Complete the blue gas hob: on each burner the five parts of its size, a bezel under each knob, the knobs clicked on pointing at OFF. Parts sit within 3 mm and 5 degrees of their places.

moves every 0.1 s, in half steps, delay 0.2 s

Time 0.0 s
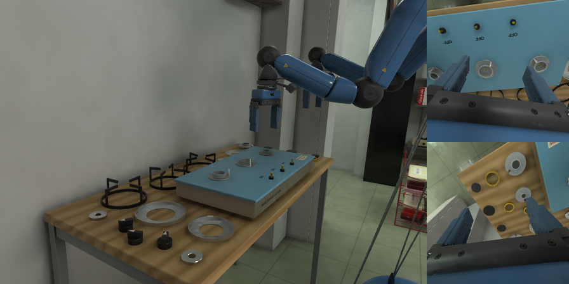C513 R618538600500600500423500436094e688504571 L546547501500600500423500436094e621514487

hold
B501501502
B505504506
B510509513
B514513519
B518517525
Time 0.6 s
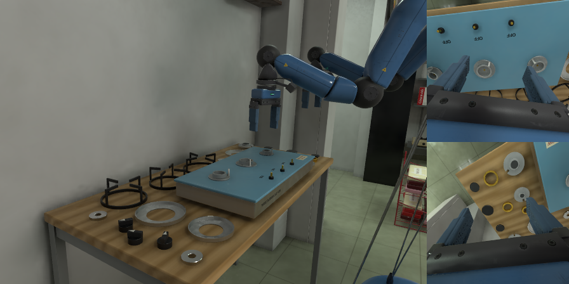C513 R616537600500600500424500435094e686504571 L545547499499600500424500435094e620514487

B522521530
B526524534
B528526538
B530528541
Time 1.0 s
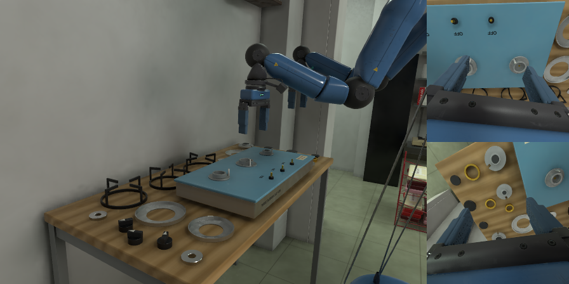C513 R595538593500600500430500429094e670504570 L534547487500600500430500429094e611514481

B531530543
B532531545
B532531546
B533531545
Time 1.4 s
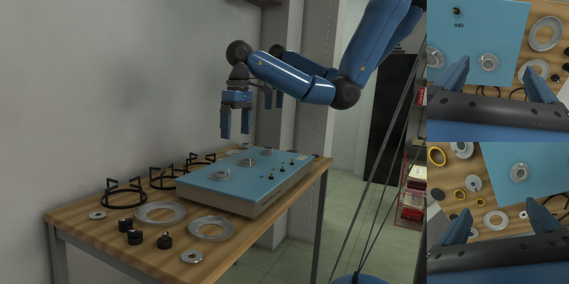C513 R566538580500600500440500420094e644504567 L518547467500600500440500420094e596514471

B532530543
B530528541
B527526539
B525523535
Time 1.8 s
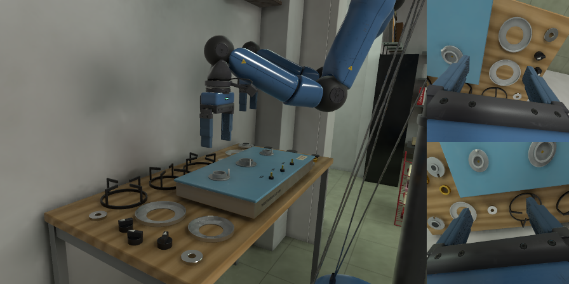C513 R536538561500600500451500413094e615504559 L504548443500600500451500413094e581514458

B522520530
B518517525
B514513519
B510508513
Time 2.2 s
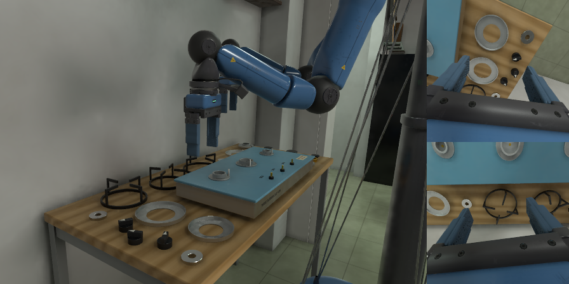C513 R516538545500600500460500408094e594504551 L497548424500600500460500408094e571514446

B505504507
hold
hold
hold
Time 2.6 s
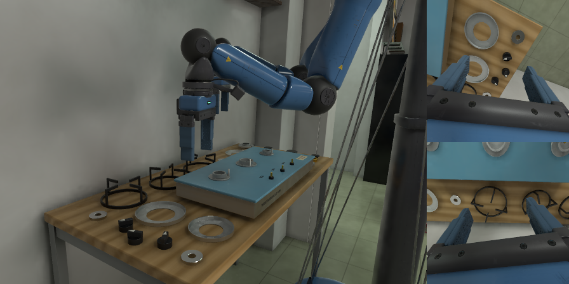C513 R510538539500600500464500407094e586504546 L495548417500600500464500407094e567514441

hold
hold
hold
R500504500 L500506500
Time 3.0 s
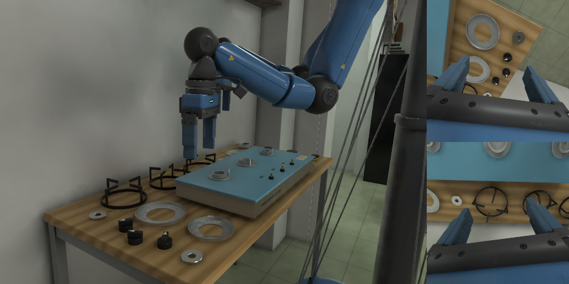C513 R511538539500600500463500407094e586504547 L496547418500600500464500407094e568514441

R502516501e500518500 L502516501e500518500
R502534501e500536500 L502532501e498536499
R502544501e500544500 L502544501e500544500
R500546500e502542501 L500546500e502542501
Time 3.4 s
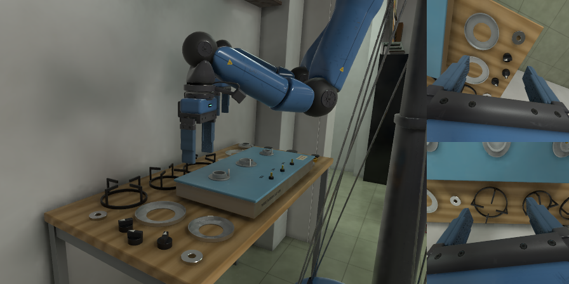C513 R510541539500600500464500407094e586506546 L495551418500600500464500407094e568516441

R498544499e502540501 L498544499e502540501
R498532499e498538499 L500532500e498538499
R500514500e497524501 L500514500e497524498
hold
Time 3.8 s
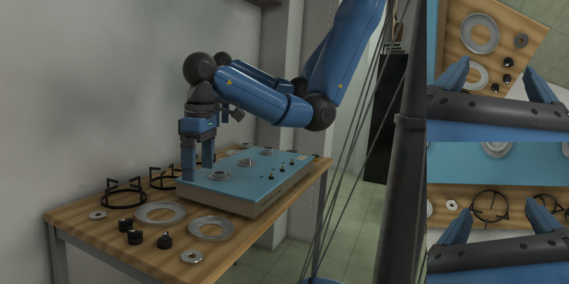C513 R510551539500600500463500407094e586515547 L495561418500600500464500407094e568525441

hold
hold
hold
R501506510500500500470 L502516501502502497460
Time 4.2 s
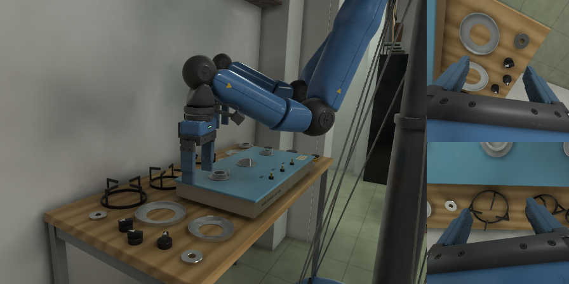C513 R510552539500600500464500407094e586518546 L495561418500600500464500407094e567528441

R504516525499502502500 L502536501501506494460
R506530548501504498500 L502564501499512497460
R509544571501506494500 L501590503499518502500
R513558589500508496500 L501604503500522504460
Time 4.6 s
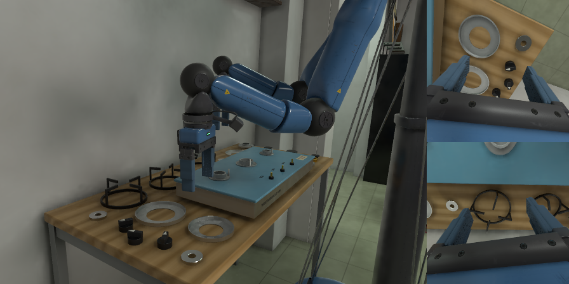C513 R511554543500600500463500407094e587519548 L495567418502600501460501408094e567528441

R512566602500512500500 L499600502500522504460
R511568607501514503500 L499574502501516503460
R511568607501514503500 L499544502499508502472
R511568604501512503500 L500520500
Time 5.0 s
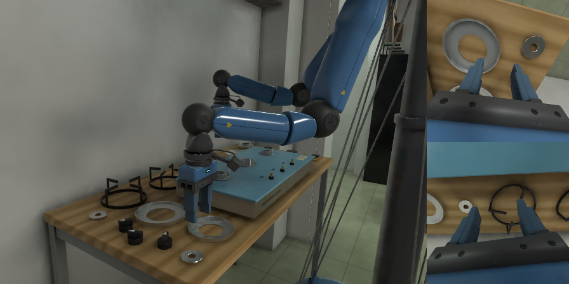C513 R513567564502600500456501410064e590521555 L495589418501600500447501415041e571529443

R509570598501512503500
R508572581502510501500
R505570559502508501500
R504552537
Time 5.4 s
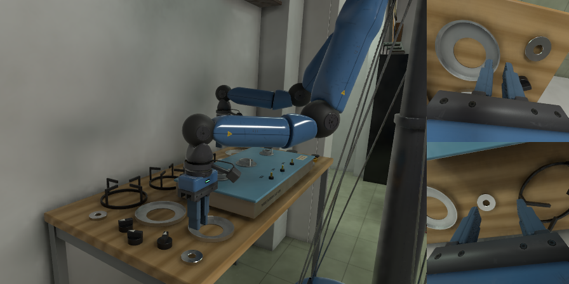C513 R515583586501600499447500415064e592521563 L495593418500600500445500417020e571529443

R502530520
R500512507
hold
R500500500
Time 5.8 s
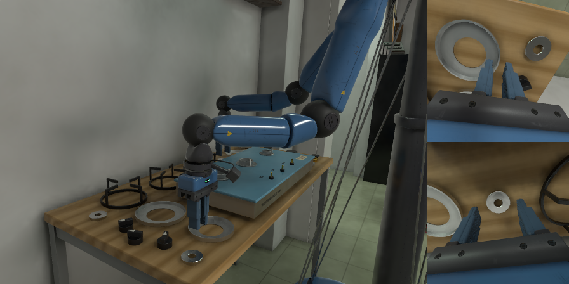C513 R516594593501600500445500416064e590519567 L495593419500600500445500417020e571529443

hold
R500502500
R500512500
R499522497
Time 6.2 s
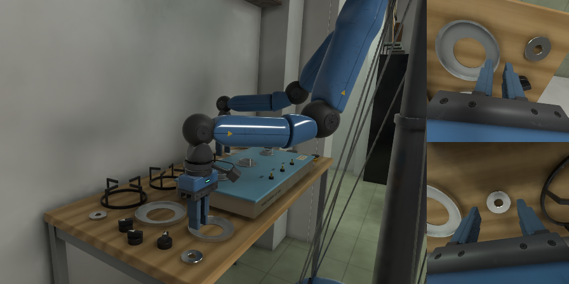C513 R516594593500600500445500416064e590519568 L495593418500600500445500417020e571529443

R499528497
R498528499501502503500
R500522500
R500516500500500500500
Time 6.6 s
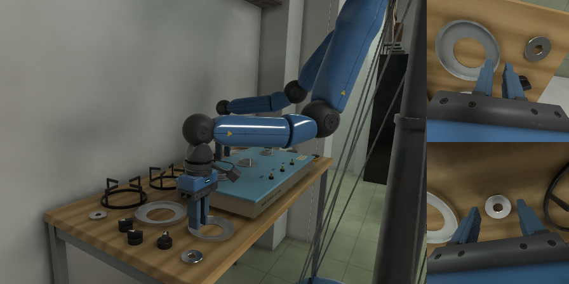C513 R516599593500600500445500416064e589518568 L495593418500600500445500417020e571529443

R500508500
R500502500
hold
R502500501500500500473
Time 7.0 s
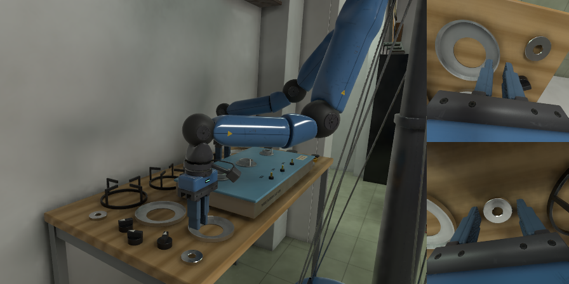C513 R516602593500600500445500417064e587517568 L495593418500600500445500417020e571529443

hold
hold
hold
hold
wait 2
